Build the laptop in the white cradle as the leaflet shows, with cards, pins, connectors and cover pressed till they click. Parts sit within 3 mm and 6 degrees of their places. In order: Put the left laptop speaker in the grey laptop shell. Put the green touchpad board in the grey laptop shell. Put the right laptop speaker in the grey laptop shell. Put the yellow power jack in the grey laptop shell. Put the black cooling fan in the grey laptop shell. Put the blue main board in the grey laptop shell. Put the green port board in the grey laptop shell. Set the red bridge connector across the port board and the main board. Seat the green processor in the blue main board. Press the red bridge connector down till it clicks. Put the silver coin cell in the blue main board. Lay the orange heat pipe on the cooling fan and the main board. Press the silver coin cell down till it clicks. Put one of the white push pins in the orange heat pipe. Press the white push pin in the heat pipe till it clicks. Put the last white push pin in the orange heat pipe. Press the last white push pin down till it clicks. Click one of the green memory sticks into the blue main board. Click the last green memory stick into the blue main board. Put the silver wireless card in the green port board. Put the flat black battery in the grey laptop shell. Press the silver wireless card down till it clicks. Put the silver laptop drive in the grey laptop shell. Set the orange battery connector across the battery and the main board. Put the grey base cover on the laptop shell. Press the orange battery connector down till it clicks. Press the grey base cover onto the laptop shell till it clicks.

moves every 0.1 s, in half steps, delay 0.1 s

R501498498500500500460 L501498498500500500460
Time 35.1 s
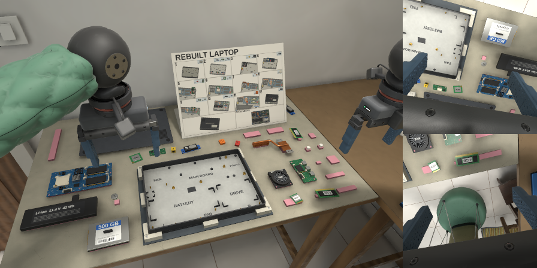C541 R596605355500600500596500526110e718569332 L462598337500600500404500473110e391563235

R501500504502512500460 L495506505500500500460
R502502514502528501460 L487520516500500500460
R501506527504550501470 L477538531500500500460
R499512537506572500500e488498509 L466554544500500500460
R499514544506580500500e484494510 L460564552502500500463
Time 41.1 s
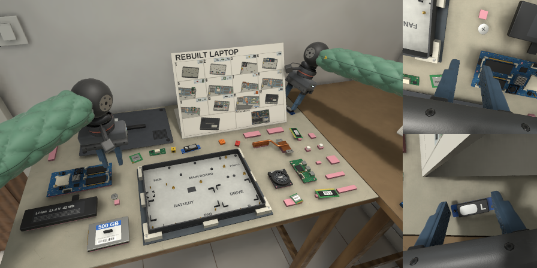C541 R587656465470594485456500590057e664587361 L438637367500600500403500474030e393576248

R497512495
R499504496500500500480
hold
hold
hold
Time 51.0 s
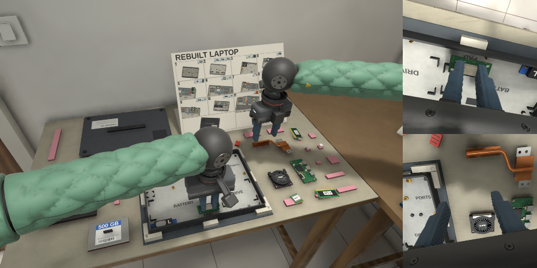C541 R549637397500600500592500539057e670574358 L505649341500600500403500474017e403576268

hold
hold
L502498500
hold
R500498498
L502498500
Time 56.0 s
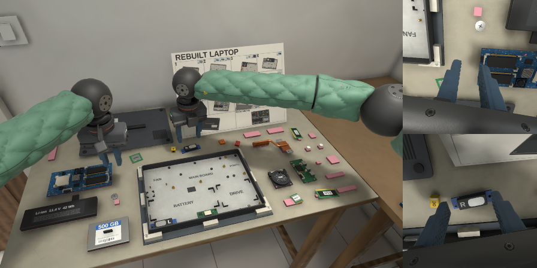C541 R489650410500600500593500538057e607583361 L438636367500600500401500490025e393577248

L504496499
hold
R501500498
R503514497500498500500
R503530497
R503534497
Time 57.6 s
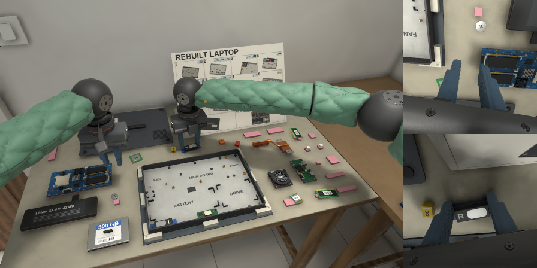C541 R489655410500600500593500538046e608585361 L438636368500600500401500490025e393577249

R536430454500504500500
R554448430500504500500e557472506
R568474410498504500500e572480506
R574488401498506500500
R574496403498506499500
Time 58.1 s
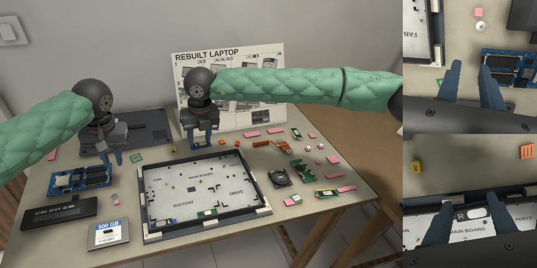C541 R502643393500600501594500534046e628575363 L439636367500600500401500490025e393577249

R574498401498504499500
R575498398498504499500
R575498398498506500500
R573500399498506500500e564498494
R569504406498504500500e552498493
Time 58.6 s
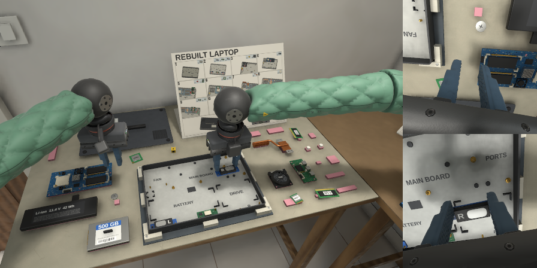C541 R522643367500600501596500529046e650573362 L438636367500600500401500490025e393577249

R562510418500504498500
R542522446500504498500
R525530469498504500500
R511520485498502500500
hold
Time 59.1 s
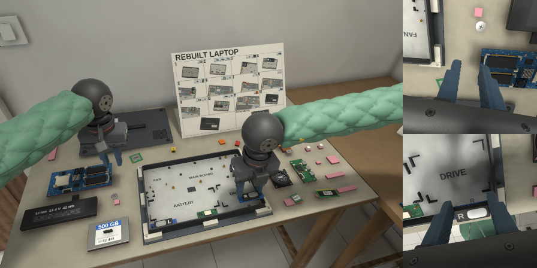C541 R533648351500600500597500526046e658575361 L438636367500600500401500490025e393577249

L501494498
hold
hold
R502498500
R502500500
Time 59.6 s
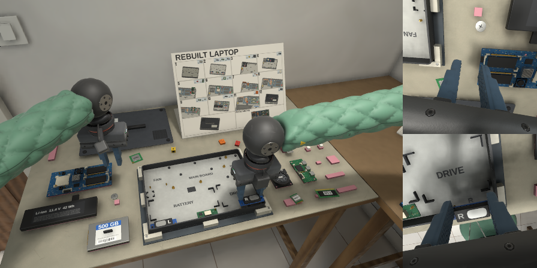C541 R533649351500600500597500526046e658574361 L438636367500600500401500490025e393577249

R500500500
hold
hold
hold
R501506498
R501516498
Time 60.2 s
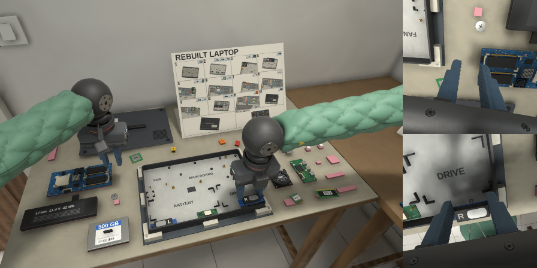C541 R533649351500600500597500526046e658575361 L438636367500600500401500490025e393577249

R501520498
R503518497
R503514497
R502508500
R502506500
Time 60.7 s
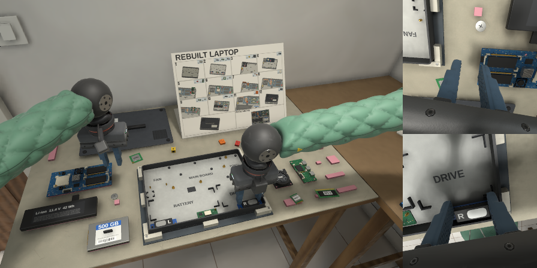C541 R533654351500600500597500526046e657578361 L438636367500600500401500490025e393577249

R501506498
hold
hold
R501502498500500500510
R501502498500500500504
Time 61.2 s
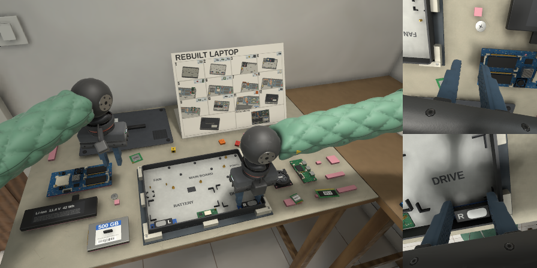C541 R533655351500600501597499526046e657578362 L438636367500600500401500490025e393577249

hold
hold
R502494500 L512498507
R502480500 L526502520
R509462504500510502500e505484497 L545504538e527500559
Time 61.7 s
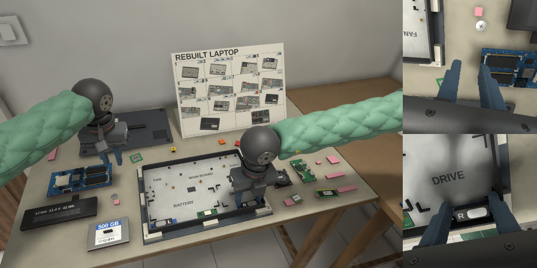C541 R533655351501600501597499526050e657578361 L440637369500600500401500490025e394577251

R519450510500526502500 L559506555e541496580
R532454521499548502500 L575510567e551502594
R548470535498568500500 L581512574e559506601
R558482543500580500517 L584514578
R561492544500582500500 L581516576
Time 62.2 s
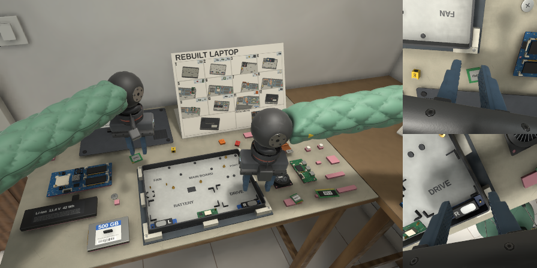C541 R541645357500600500599500485050e668572358 L457640386500600500401500490025e407576273

R561496544500582500500e548500486 L579520573
R563498546500584500500 L573522566e569520585
R558500543502584500500 L556526548e556520564
R553506536500582500500 L532530527e538522544
R540512527500572500500 L513524511
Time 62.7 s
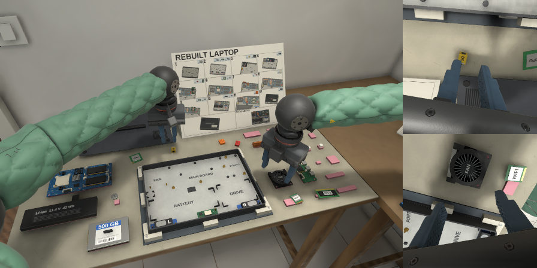C541 R558646371500600500553500415067e682571354 L475648404500600500401500490025e420579290

R522518515500558500500 L505512503
R507518504502538500500
R502508501
R502500500500502500500
R501498498
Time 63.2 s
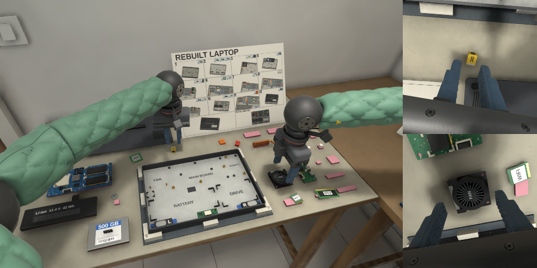C541 R561649373500600500525500403067e685572353 L476650405500600500401500490025e421580291

hold
hold
L499496496
R497496497 L497496497
L495498497
L497498497
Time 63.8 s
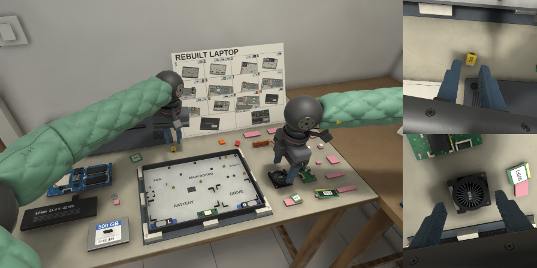C541 R561649373500600500526500403067e684572353 L476650404500600500401500490025e420580290

hold
hold
L502514500
L502532500
L502536500
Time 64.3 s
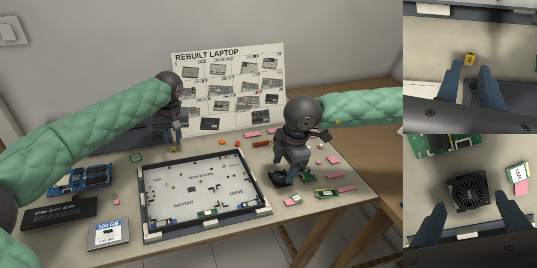C541 R561649373500600500526500403067e684572353 L476653404500600500401500490025e420582291

L501526498
L501514498
L500504498500500498483
hold
hold
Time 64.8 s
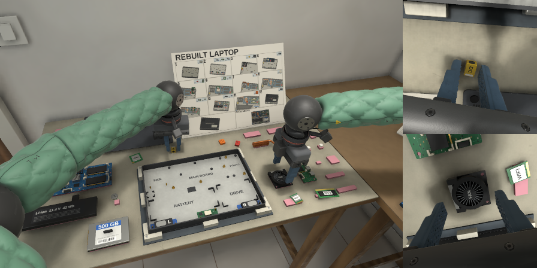C541 R561649373500600500526500403067e684572353 L476658404501600500401501490023e420585291

L501496498
L501494498500502502500
L501476498500514502494e510494508
L500456494500528500500e507484504
L495438479500544500500
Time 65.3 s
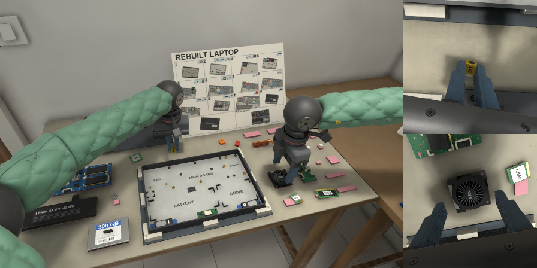C541 R561649373500600500526500403067e684572353 L476655404500600500400500497013e420582290

L489432457500554500500
L482446430500560500500
L477468411500560500500e452496442
L473484402500562500500e448502433
L474492397500564498500e450510432
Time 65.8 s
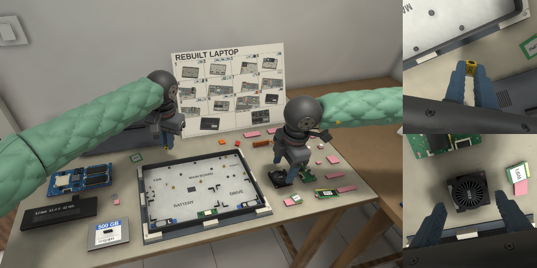C541 R561649373500600500526500403067e684572353 L472643388500600501412499547013e408578275

L475500395498564499500e451512428
L476500397498562500500
L478506407498560500500
L479512419500560500500
L488522445500550500500
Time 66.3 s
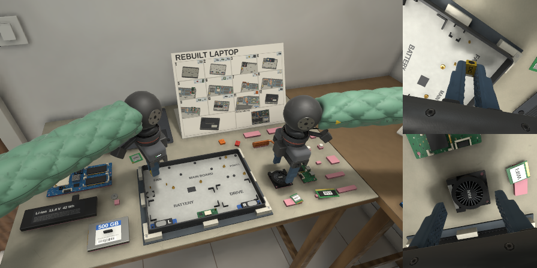C541 R561649373500600500526500403067e684573353 L465644362501600500454500589013e395581253

L494526470498536500500e493516489
R502498500 L501518487498518500500e501506504
hold
hold
hold
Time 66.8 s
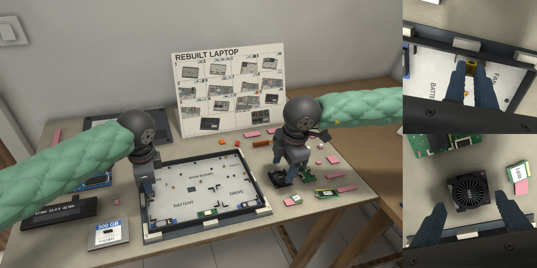C541 R561649373500600500526500403067e684573353 L463649356501600500474500597013e393582251

hold
hold
L504496501
hold
hold
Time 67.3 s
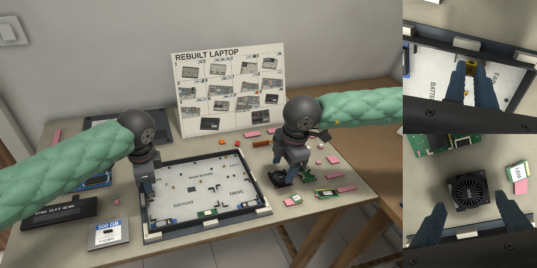C541 R561649373500600500526500403067e684573353 L464648356501600500474500597013e394582251

hold
R504516499 L504506499500502502500
R506534500 L504516499
R504536501 L502520500
R502526500 L502518500502500500500
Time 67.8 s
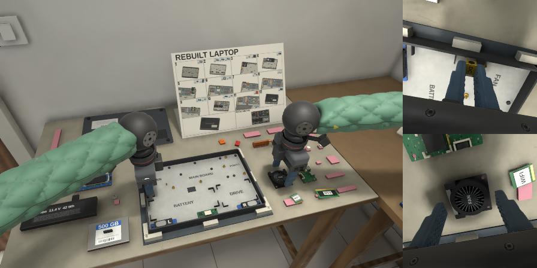C541 R561655373500600500526500403067e684576353 L464652356500600500475500597013e394583251

R501514498 L502512500
R501504498 L501508498
L501506498
R502498500 L501506498
L502504500
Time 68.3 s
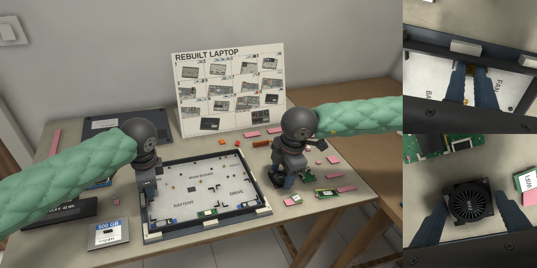C541 R561657373500600500526500403067e684577354 L464655356500600501475499597013e394585251

hold
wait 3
R504498499
R506498499
hold
hold
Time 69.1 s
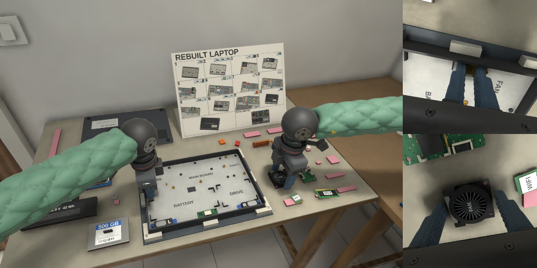C541 R562658373500600500526500403067e684577354 L464655356500600501475499597013e394585251

hold
R502496500500500500480 L502500500500500500510
L502500500500500500505
hold
hold
R501486498 L501484498
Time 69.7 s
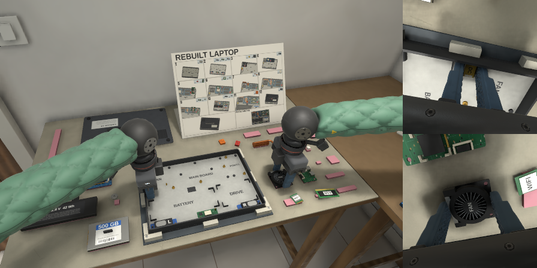C541 R562657373500600500526500403054e684577354 L464655356500600500475500597018e394585252

R500466498500500500492e492486502 L501464498
R485448498e479476505 L484450502500510500500
R458438496e454476514 L451450510500526500500
R429448496e427482523 L418464519500546500514
R401468494e398488530 L397480524500568502500
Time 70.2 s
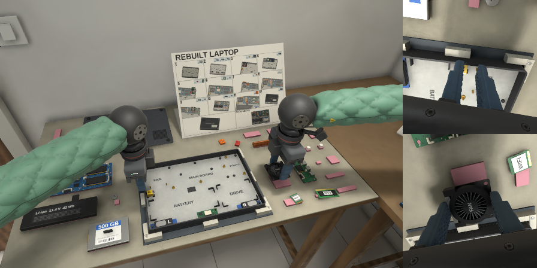C541 R553645373500600500526500403054e676570356 L454645358500600500494500600018e392582247

R389488495e386498531 L391494526500578502500
R387494496 L389496526500582500500
R387496496 L389494526500584502500e500504500
R389496493 L391494526502586501500e501506506
R391496493 L397494524502584501500e502510510
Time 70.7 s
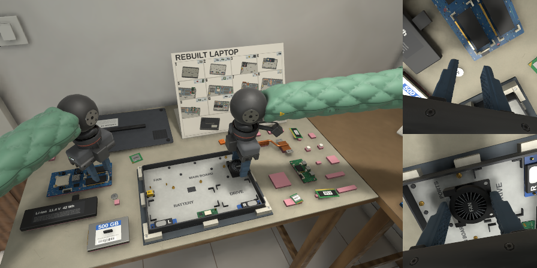C541 R522644372501600499526499403054e647569361 L423645366501600500565500576032e390583243

R389496493 L405500522500584502500e506508517
R391498495 L426508517500572502500
R390498497 L453514512502556501500
R389496495e378512492 L479512505502536501500
R389498493 L494504501500516502500
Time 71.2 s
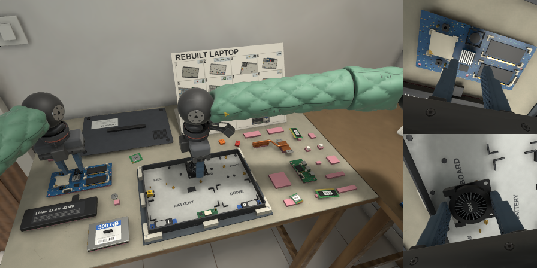C541 R490644371501600499526499403054e616571361 L405648370501600500596499527032e390585243

R398500495 L502496500500504502500
R404508496
R427514496 L504496499
R458524496
R483522498
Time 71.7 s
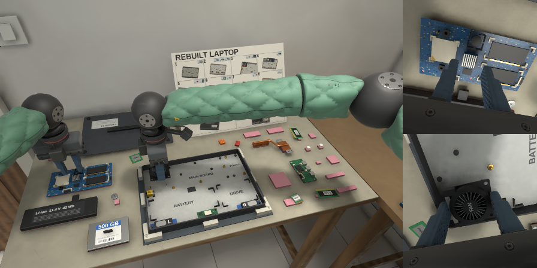C541 R468648370501600500526500403054e594575357 L405648370500600501597500525032e390585244

R498508499
R502498500
hold
hold
R502506500 L499514496
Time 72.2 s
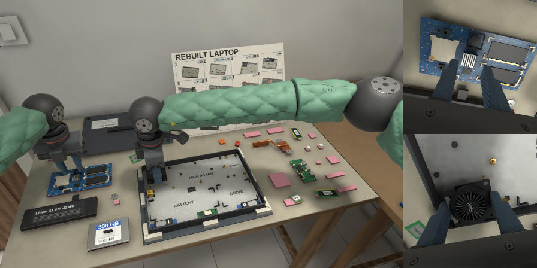C541 R467650370500600500526500403054e593576357 L405648370500600501597500525032e390585244

R502516500 L501530496
R502520500 L501532496
R504518499502500500500 L501524498
R504512499 L501514498
R503506497 L502504500
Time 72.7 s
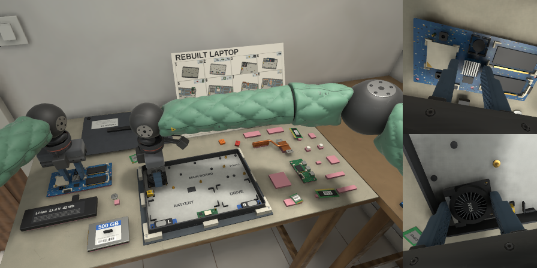C541 R467654370501600501526500403054e592578357 L405656370500600501597500525032e390588244

R502506500 L502498500
R502506500
hold
hold
R504500499500500500510 L501496498498500500480
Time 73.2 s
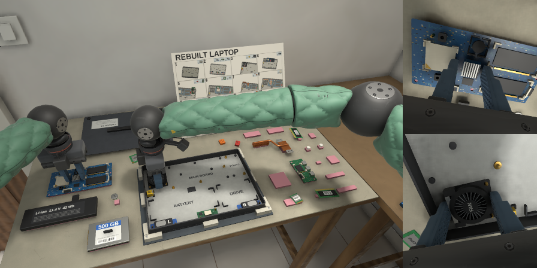C541 R467656370500600500526500403054e592579357 L405656370500600501597500525032e390588244

R504500499500500500505
hold
R501498498
hold
hold
R502484500
